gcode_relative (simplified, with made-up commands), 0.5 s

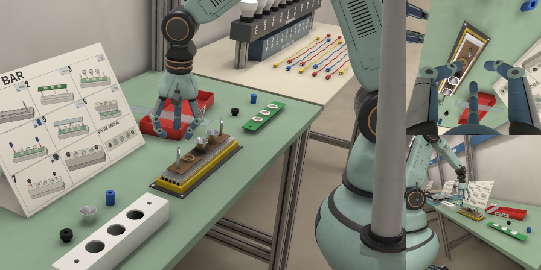R 401 132 133, 1 1 -100, 100 -1 1, 48, tips 0 -32 146, 28 16 147, -28 16 147. Base. Camera -145 1024 647, 42 -79 -45, -87 -49 5

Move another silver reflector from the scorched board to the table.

G91 G1 X-17.9 Y-81.1 Z-21.1 A0.0 B0.0 C0.0 S48.7
